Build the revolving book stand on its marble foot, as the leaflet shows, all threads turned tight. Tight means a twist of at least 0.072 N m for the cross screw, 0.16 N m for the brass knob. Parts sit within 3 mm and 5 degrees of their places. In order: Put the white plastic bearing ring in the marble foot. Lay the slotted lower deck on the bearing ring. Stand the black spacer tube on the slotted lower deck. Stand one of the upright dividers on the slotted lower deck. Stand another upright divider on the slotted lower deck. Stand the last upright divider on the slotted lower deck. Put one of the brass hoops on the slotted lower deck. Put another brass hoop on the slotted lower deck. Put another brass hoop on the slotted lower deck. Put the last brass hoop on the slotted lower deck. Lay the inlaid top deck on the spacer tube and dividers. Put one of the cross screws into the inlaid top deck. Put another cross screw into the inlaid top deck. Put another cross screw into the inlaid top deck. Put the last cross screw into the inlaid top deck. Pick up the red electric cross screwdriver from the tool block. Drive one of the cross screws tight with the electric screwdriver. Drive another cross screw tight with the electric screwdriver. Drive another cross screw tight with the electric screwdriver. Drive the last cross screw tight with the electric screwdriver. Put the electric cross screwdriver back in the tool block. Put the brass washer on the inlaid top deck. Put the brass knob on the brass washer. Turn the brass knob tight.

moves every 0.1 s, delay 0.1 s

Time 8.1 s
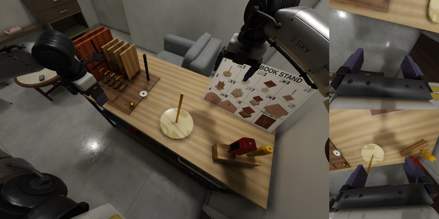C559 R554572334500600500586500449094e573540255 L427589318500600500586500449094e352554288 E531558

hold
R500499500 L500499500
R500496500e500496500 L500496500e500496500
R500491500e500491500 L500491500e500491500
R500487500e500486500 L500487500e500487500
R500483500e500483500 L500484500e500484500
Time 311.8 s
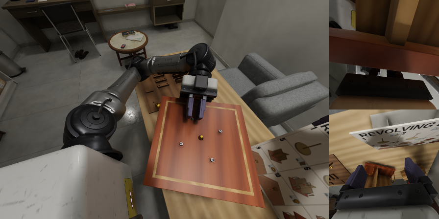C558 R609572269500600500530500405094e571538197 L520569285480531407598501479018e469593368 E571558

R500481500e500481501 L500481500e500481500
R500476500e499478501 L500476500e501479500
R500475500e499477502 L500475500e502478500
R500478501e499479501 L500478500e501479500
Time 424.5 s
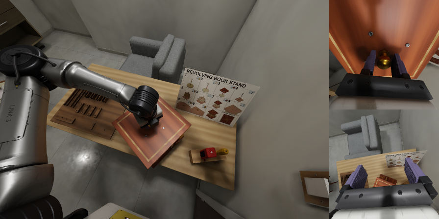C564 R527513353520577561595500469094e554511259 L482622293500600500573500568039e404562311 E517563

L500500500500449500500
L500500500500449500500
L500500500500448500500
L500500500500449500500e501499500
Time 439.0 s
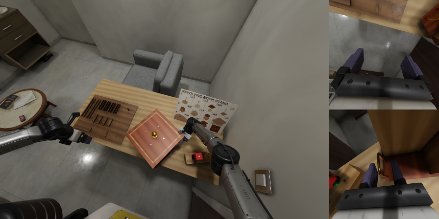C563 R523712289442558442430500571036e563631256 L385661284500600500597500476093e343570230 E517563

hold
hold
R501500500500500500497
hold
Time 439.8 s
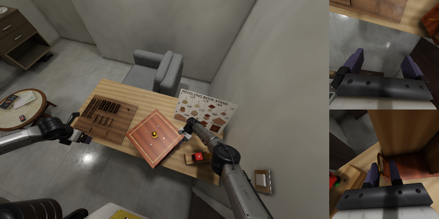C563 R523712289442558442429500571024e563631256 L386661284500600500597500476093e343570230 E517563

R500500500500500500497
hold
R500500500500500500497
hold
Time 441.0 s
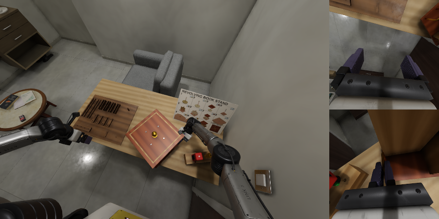C563 R523712289442558442429500571006e563631256 L386661284500600500597500476093e343570230 E517563

hold
hold
R500500500500500500507
hold
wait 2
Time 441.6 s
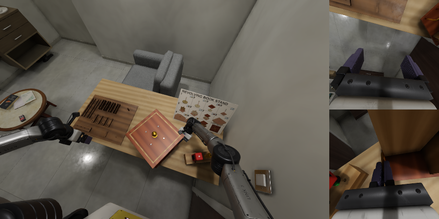C563 R523712289442558442429500571013e563631256 L386661284500600500597500476093e343570230 E517563

hold
hold
R500500500500500500515
hold
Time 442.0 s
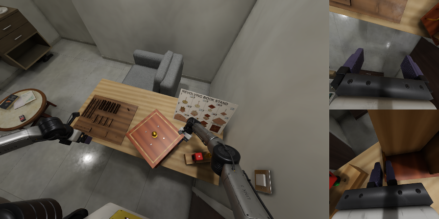C563 R523712289442558442429500571021e563631256 L386661284500600500597500476093e343570230 E517563

hold
hold
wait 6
R500500500500501501500
R501500500500501501497
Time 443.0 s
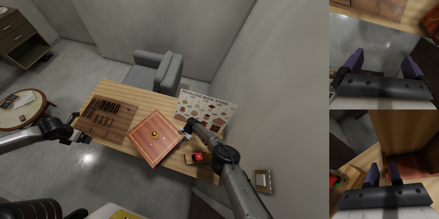C563 R523712289442558442430500571028e563631256 L385661284500600500597500476093e343570230 E517563

hold
hold
R500500500500500500497
hold
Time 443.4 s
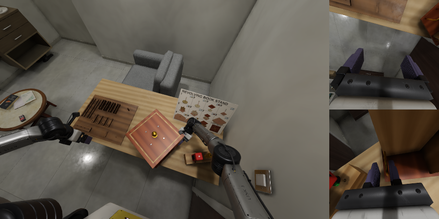C563 R523712289441557443430500572022e564631256 L385661284500600500597500476093e343570230 E517563

R500500500500500500497
hold
R500500500500500500497
hold
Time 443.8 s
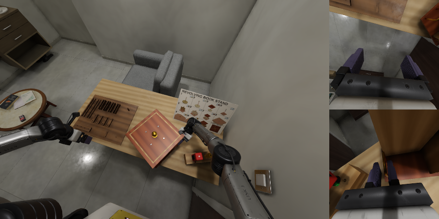C563 R523712289441557443430500572016e564631256 L385661284500600500597500476093e343570230 E517563

R500500500500500500497
hold
R500500500500500500497
hold
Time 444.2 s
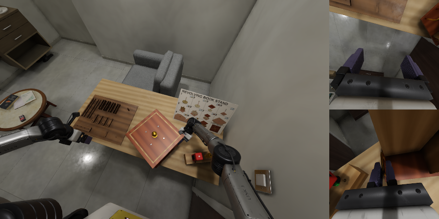C563 R523712289441557443430500572009e564631256 L385661284500600500597500476093e343570230 E517563

R500500500500500500497
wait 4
R500500500500500500510
R500500500500500500507
hold
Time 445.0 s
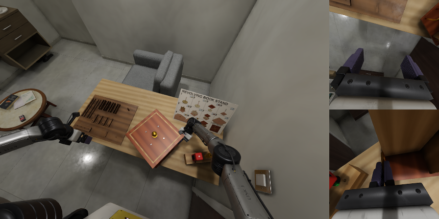C563 R523712289441557443430500572006e564631256 L386661284500600500597500476093e343570230 E517563

hold
hold
hold
R500500500500500500515
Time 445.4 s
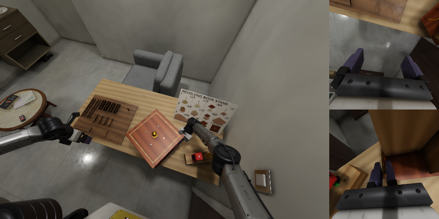C563 R523712289441557443430500572013e564631256 L386661284500600500597500476093e343570230 E517563

hold
hold
hold
hold
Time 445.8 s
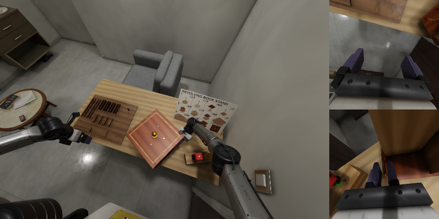C563 R523712289441557443430500572027e564631256 L386661284500600500597500476093e343570230 E517563

hold
hold
hold
hold
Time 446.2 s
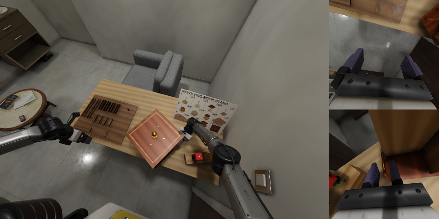C563 R523712289441557443430500572028e564631256 L386661284500600500597500476093e343570230 E517563

hold
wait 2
R507493507
R514485514500499500540
R518478522503497501540
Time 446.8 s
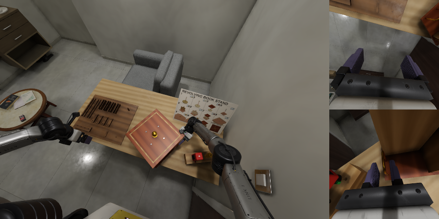C563 R526709292442557442430500571028e564629258 L386661284500600500597500476093e343570230 E517563

R516474525506494502540
R512471528511490503540
R508469529515486504540e508474517
R506468529517484505540
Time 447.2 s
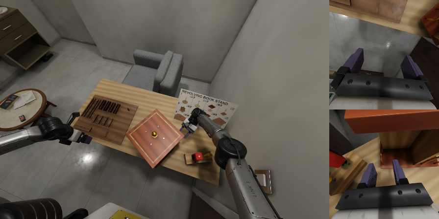C563 R532696304447564444421486559051e567620264 L386661284500600500597500476093e343570230 E517563

R505469529517484505540
R505470528517484505534
R505470528516484506500
R505469528516484505500
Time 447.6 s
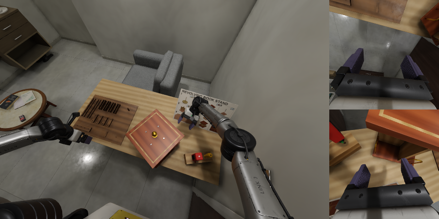C563 R534683316454573449411467532087e568610269 L386661284500600500597500476093e343570230 E517563

R504468527516484505500
R505467526516483504500
R504467525515483504500
R503468523514484503500
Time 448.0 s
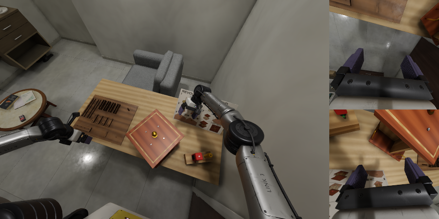C563 R536669328461582457410457500094e569600274 L386661284500600500597500476093e343570230 E517563

R503472521513485503500
R504478516510488502500
R502485511507493502500
R501492505503497501500
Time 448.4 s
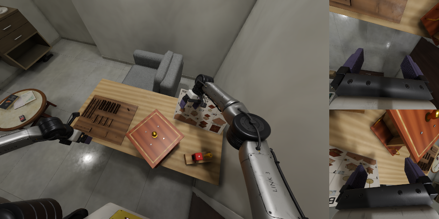C563 R537659335465586464413455477094e569593276 L385661284500600500597500476093e343570230 E517563

R501498502501499500500
hold
hold
hold
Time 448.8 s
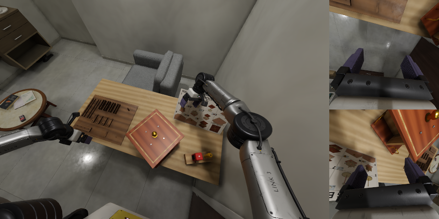C563 R537658336465587464414456476094e568593276 L386661284500600500597500476093e343570230 E517563

hold
hold
hold
hold
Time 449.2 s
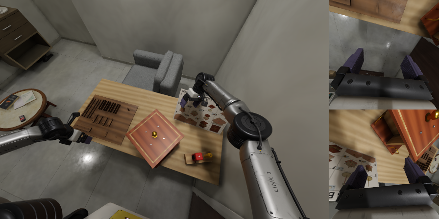C563 R537658336465587464414456476094e568593276 L386661284500600500597500476093e343570230 E517563

hold
hold
hold
hold
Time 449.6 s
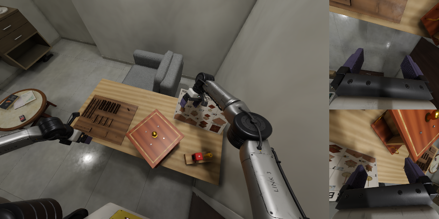C563 R537658336465587464414456476094e568593276 L385661284500600500597500476093e343570230 E517563

done
